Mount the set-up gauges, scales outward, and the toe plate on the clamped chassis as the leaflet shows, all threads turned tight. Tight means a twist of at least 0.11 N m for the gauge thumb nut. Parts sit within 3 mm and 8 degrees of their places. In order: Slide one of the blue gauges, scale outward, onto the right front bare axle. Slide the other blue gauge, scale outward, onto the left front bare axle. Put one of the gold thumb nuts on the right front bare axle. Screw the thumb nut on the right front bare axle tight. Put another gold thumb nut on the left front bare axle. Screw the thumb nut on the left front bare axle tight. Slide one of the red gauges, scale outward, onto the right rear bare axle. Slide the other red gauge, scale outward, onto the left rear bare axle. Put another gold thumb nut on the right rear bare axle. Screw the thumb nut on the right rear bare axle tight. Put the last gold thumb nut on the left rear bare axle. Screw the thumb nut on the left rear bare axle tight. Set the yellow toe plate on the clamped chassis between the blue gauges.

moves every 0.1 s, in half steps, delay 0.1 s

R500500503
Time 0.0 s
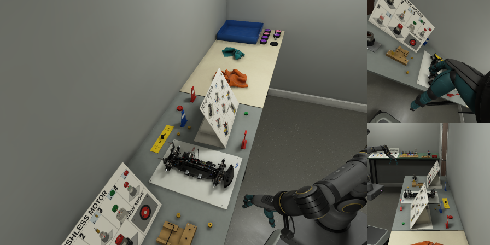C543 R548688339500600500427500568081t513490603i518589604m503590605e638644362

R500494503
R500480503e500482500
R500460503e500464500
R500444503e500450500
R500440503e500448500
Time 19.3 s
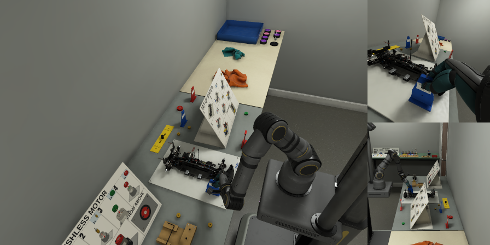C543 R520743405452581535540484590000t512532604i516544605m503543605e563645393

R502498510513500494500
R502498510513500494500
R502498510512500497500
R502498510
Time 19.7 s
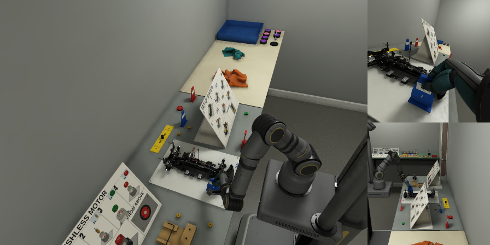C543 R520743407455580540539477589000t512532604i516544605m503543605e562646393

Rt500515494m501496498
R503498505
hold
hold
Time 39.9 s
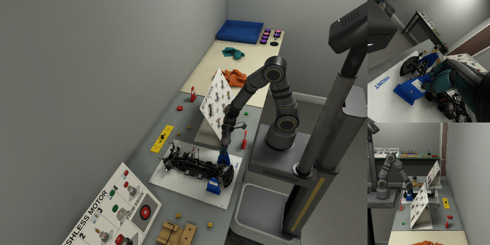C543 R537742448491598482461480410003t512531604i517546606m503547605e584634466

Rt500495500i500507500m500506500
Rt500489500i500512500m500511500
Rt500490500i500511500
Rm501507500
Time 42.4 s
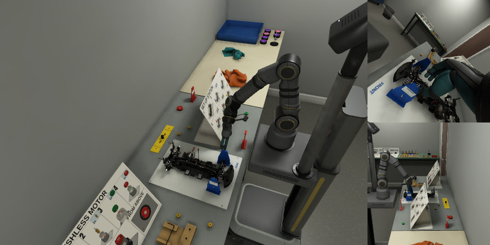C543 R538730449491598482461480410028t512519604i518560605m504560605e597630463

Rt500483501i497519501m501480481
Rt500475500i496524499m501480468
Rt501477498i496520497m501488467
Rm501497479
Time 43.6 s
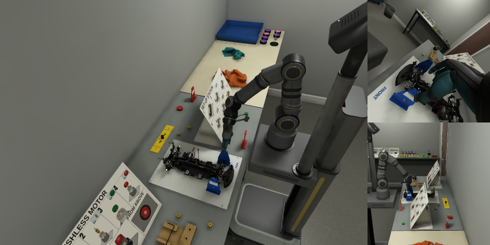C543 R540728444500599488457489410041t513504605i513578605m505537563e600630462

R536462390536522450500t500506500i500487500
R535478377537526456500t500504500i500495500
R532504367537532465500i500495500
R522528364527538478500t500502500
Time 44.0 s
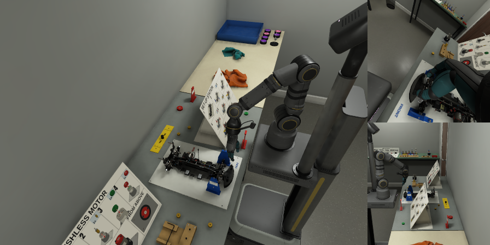C543 R547723425528596508448522418026t513513605i513565605m505537563e609629457

R507540364515546490500t500503500
R487542374499552503500t500504499i500496499
R470540390482556513500t500502500i500499500
R455536410470556516500t500504500i500496500
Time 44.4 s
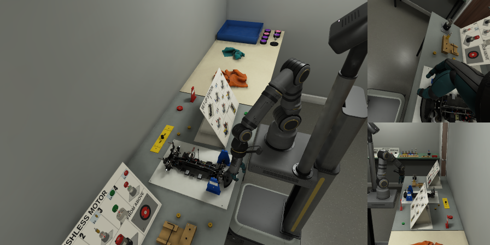C543 R548729401535593508429532437020t513516604i513561605m505537562e600630454

R447532430461556516500t499500500i499501500
R441532446456556514500
R439534460453556513500i500502500
R437542470452554511500t500499500
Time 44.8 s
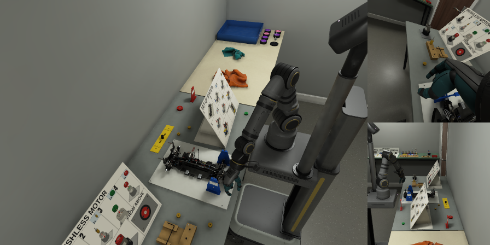C543 R537736385522593472408510462020t513517604i513562605m505537562e587633451

R435552475451552508500
R437562479450552506500
R438570481449552504500
R440574482451550503500
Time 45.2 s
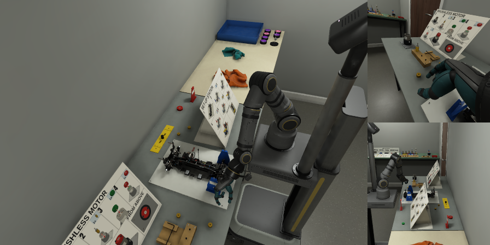C543 R528744379507583444401500487020t513517604i513562605m505537562e571641454

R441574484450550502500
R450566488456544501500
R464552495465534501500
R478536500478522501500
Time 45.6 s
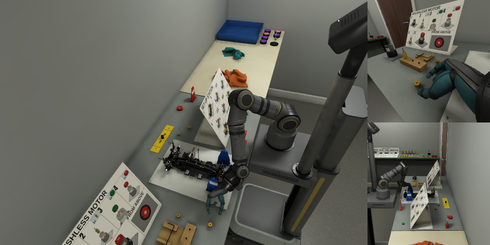C543 R517755374488563423401499515020t513517604i513562605m505537562e551662455

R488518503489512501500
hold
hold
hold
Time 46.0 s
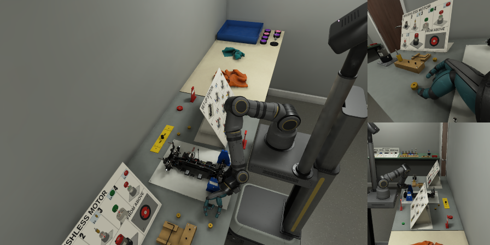C543 R515758374482557420402500522020t513517604i513562605m505537562e547671454

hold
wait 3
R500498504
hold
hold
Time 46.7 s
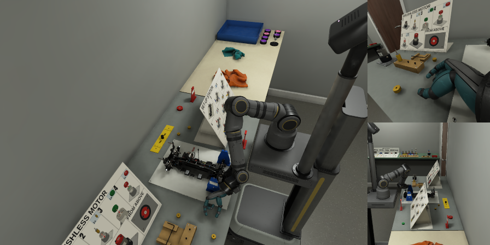C543 R515758374482558420402500522020t513517604i513562605m505537562e547671454

hold
R500498478500486500500
R499498452500470500500
R498498435498460501500
R499498436498460501500
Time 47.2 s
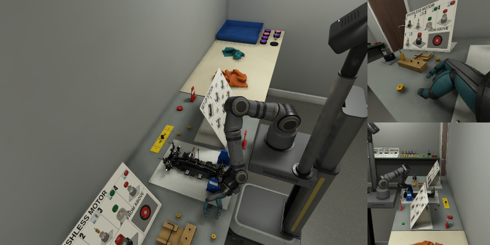C543 R515758371488558419401500515020t513517604i513562605m505537562e547671454

R500496458501472502500
R500498480
R500498496500496500500
hold
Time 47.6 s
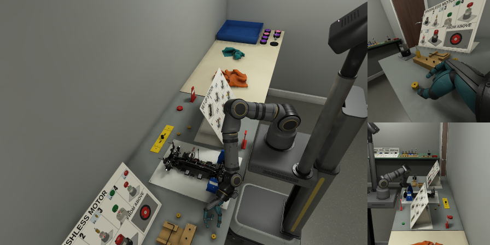C543 R515758362503558419400500496020t513517604i513562605m505537562e546673453

hold
R500502496
R500508487
R500516478
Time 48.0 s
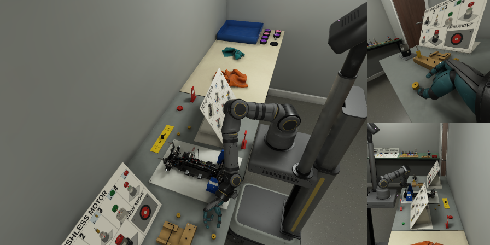C543 R515758361503558418400500496020t513517604i513562605m505537562e546674452

R501520473
R502520471
R502518472
R502512477
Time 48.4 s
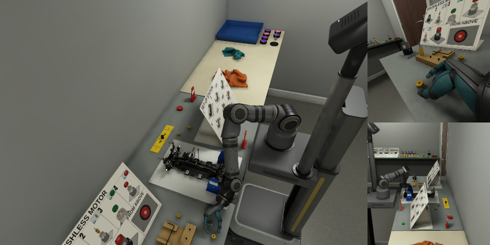C543 R515761357503558418400500496020t513517604i513562605m505537562e546677449

R502508486
R499504494
hold
hold
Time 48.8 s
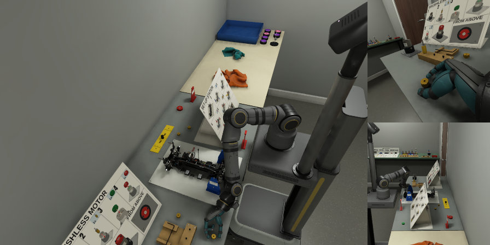C543 R516763353503558418400500496020t513517604i513562605m505537562e546680446

Rt500503500i500498500
Rt500505500i500496500
hold
Rt500504500i500496500
Rt500504500i500496500
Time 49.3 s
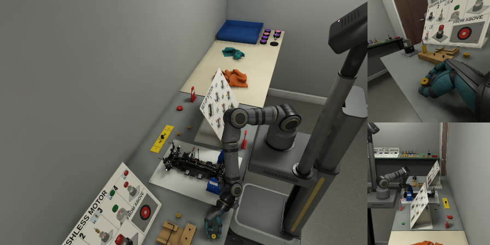C543 R516764353503558418400500496014t513521604i513559605m505537562e546680446

hold
Rt500504500i500496500
Ri500496500
Rt500504500i500496500
Rt500502499i500498499
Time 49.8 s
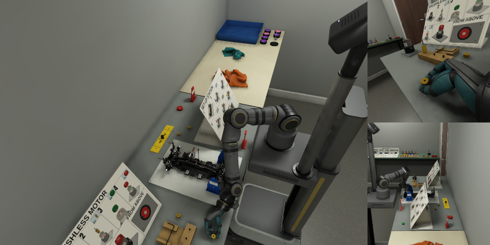C543 R516764353503558418400500496008t513525605i513554605m505537562e546680446

Rt500506498i501494498m500500498
Rt500511497i501490497m500500497
R501496502t500511497i501490497
R501490502t501511497i502489497m500500497
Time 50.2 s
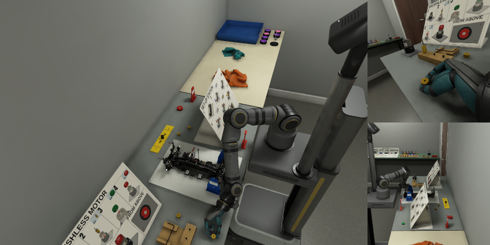C543 R515764353503558418400500496007t513526604i513553605m505537561e546680446

R501482502t501511497i502489497
R501468502m500500497
R501456502
R498458501
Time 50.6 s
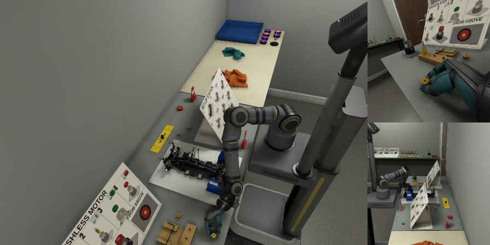C543 R516761353503558418400500496006t513526604i514553605m505537558e546678446

R499468503m500500498
R499482503
R501490502
Rm500500498
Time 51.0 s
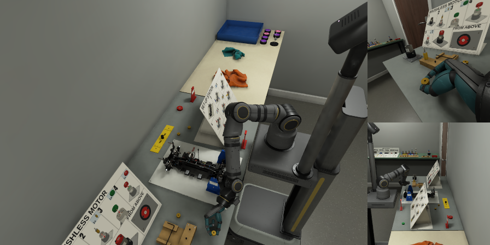C543 R516755353503558418400500496006t513526604i514553605m505537555e547673447

hold
hold
R491486513
R479468525501498497500
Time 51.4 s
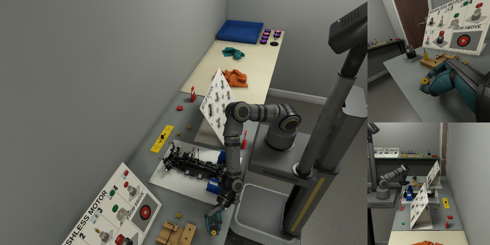C543 R515754353503558418400500496006t513526604i514553605m505537553e548672447

R460440547504498494500
R444420564506496490500
R437410576510496489500
R436410579513494485500
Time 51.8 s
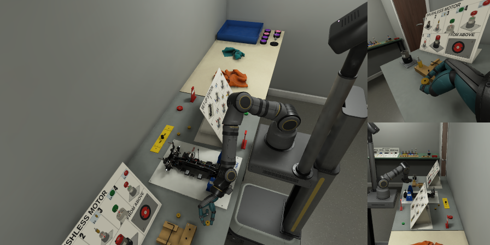C543 R508744362507560420400504495006t513526604i514553605m505537553e550665454

R441422577519492480500t502511496m500501499
R448438573524488475500
R457458569532486469500
R465474565538484464500
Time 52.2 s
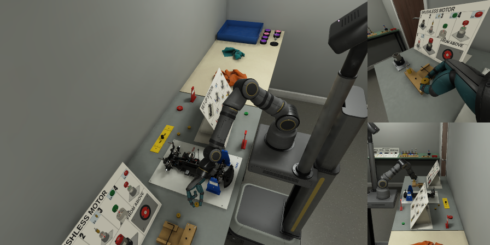C543 R498731377521569430403520490006t513527604i514553605m505538552e558653462

R473484559543482460500
R480492556547480458500
R494496549549480459500
R509498542552482460500
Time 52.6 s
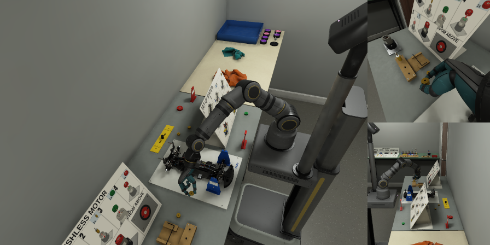C543 R494729387546576454412546488006t513527604i514553605m505538552e557654455

R527500534555482463500
R541500525556482465500
R552500517556480465500
R560502514556480465500
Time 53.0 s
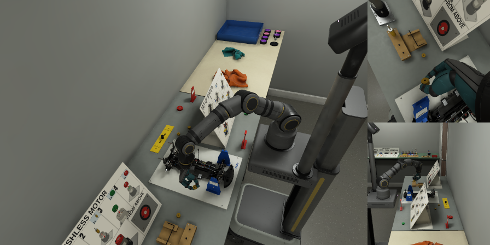C543 R499729393564575482424565497006t514527604i514553605m505538552e554659447

R561506513555480467500
R561514513553482468500
R552538511547484473500
R542566509538488478500
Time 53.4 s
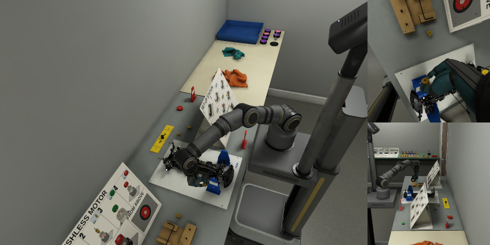C543 R510730396578561513437577513006t514527604i514553605m505538552e553668436

R528594509526490485500
R519606511517494490500
R514594516509496496500
R512574521504498498500
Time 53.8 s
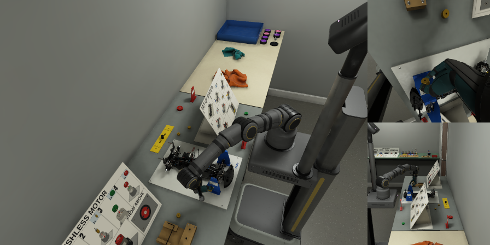C543 R515746398582550527444580523006t514527604i514553605m505538552e552680428

R510546522
R507528519500500500500
hold
Rt502510498i501488496
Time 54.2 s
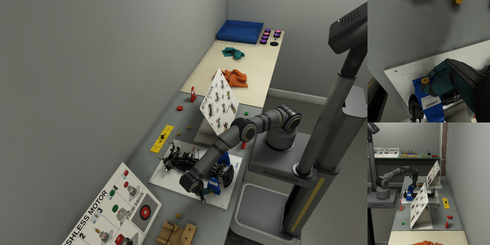C543 R517755401582550528444579523006t514527604i514553605m505538552e551682429

hold
hold
hold
R504496505
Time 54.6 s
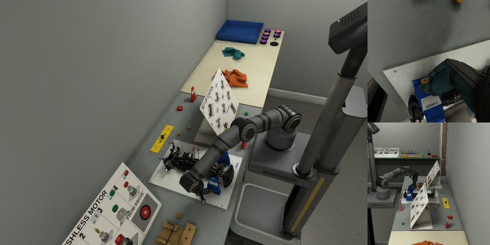C543 R517755401582550528444579523006t515526604i513552605m505538552e551682429

R507494506500498500500
R509494509
R505496511t500511496i502489496
R503498512
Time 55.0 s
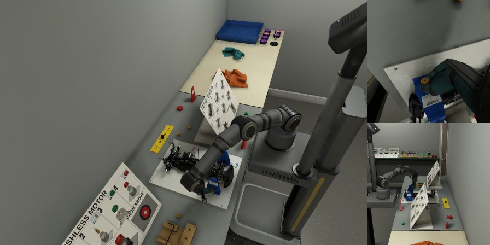C543 R518754402582550528444579523006t515526604i513552605m505538552e551680430

R502498510
R504498509
R504498509501500502500
R504498509503500507500
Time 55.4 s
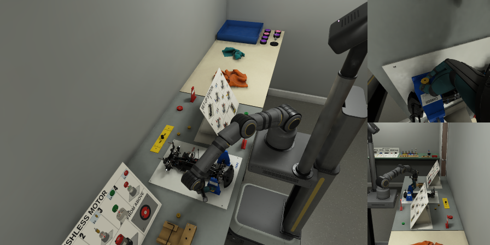C543 R518754403582550528444579523006t514527604i513552605m505538552e551677431

R504498509505500515500
R505494506511500528500
R507494506517500541500t499511497
R508492503524500555500
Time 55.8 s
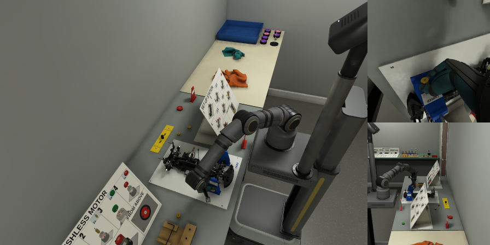C543 R519754404574560532433569527006t515526604i513552605m505538552e555670430

R510492502528500569500
R512494501533500579500
R512494501537500587500
R513496500537500589500e571494431
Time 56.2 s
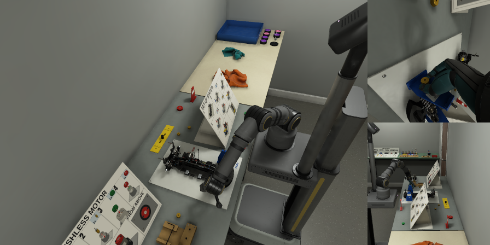C543 R519754404547577543413533536006t515526604i513552605m505538552e563662424

R513498500538500590500e567518426
R513502500537500587500
R512504501534498581500t497511497
R510504502529498570500
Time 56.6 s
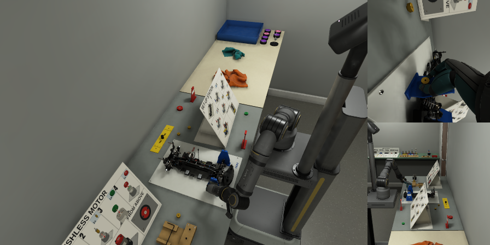C543 R520754403504579561410476537006t515526604i513552605m505538552e575663412

R508504503526500559500
R507504506519500544500
R504504505512500530500
R503502505508500516500
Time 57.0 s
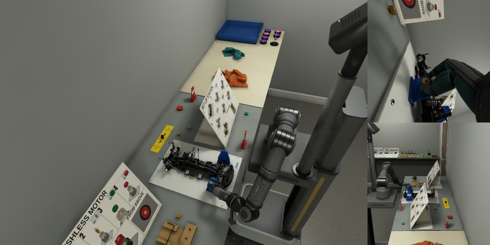C543 R520754403479567571424443531006t513526604i513552605m505538552e582674403

hold
hold
R501500506
Rt500511497
hold
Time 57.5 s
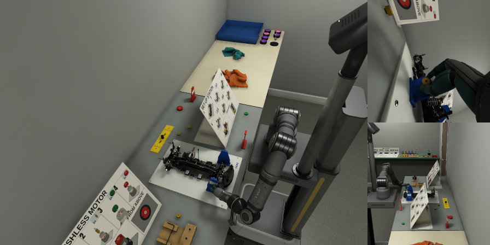C543 R520755403475564573427439529006t513526604i513552605m505538552e583677401

R499500503
R497500499
R496500497
R498500496
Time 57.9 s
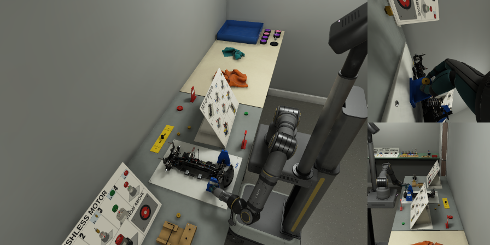C543 R520755403476564573427439529006t513526604i513552605m505538552e583677401

R498500496
Rt502511497
hold
hold
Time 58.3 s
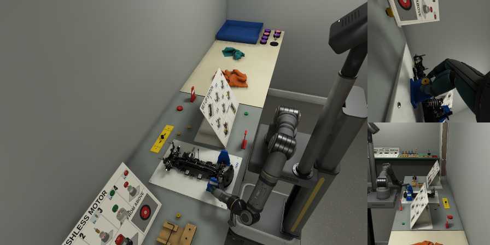C543 R519755402476564573427439529006t512526604i513552605m505538552e583678401

R496498497499500498500
R494498492497500493500
R492496493489500476500
R492496497480500458500
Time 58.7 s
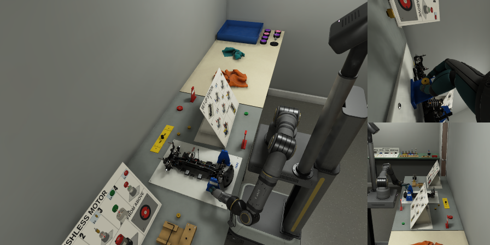C543 R519755402477565572426440530006t513526604i513552605m505538552e582678401

R492494502475500443500
R491494504473500438500
R491494504473500438500
R492496506473500438500
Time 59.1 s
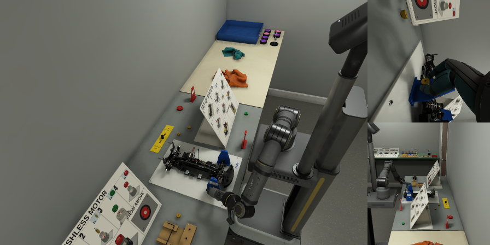C543 R518755401502579562411474537006t513526604i513552605m505538552e575666410

R492498506473500438500
R491498504473500438500
R491498504475500437500
R491498504474500435500
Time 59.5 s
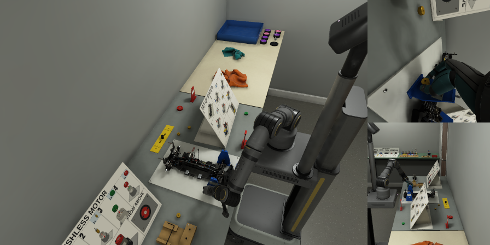C543 R518755401530581550408510538006t513526604i513552605m505538552e569663417

R492500506472500436500
R492500506472500436500
R494502505473500438500t502512496i501490497
R494502505474500439500
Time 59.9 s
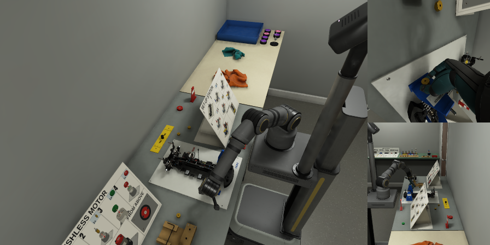C543 R518754401560571537420551533006t513526604i513552605m505538552e559667425

R495502504480500452500
R498502505486500465500
R500500504491500482500
R501500502496500491500
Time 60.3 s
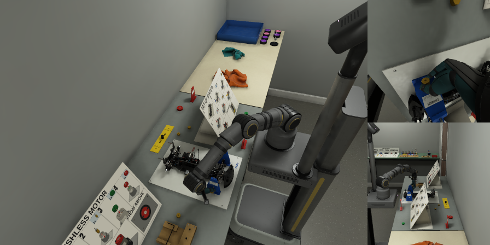C543 R517754401580553529440577524006t513527604i513553605m505538552e552678429

hold
R501500502
hold
hold
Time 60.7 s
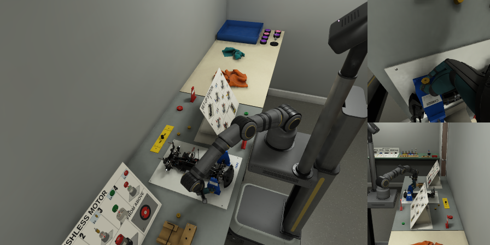C543 R517754401582550528444579523006t513527604i513553605m505538552e551680430

R502500504503498501500
R504502503504496500500
R505502506
R504502509
R503498512
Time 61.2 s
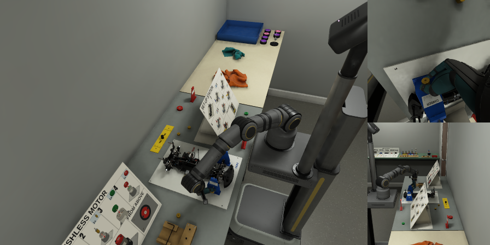C543 R518755402581550531443579523006t513527604i513553605m505538552e552680429

R505498511
R504498509t501510497i502488496
R504498509
R502498510503500505500
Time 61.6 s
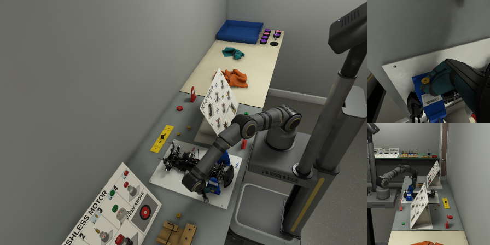C543 R519755403581550531443579523006t513527604i513553605m505538552e552678430

R505498511506500513500
R506496508511500528500
R506494504517500541500
R507492501525500557500
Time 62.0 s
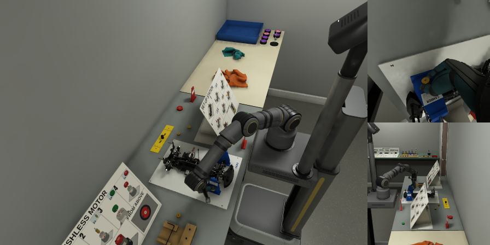C543 R519755405576556533435571527006t514527604i513553605m505538552e555671429

R509492500528500569500
R510492498533498579500e565452451
R510494498536498585500
R512494497537500589500
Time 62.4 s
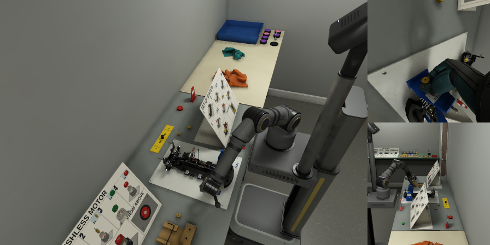C543 R519755404547575545413533536006t514528604i513553605m505538552e565662421

R512496497536500591500
R512500497535500588500
R512502497534498581500
R511502499529498570500t499509497
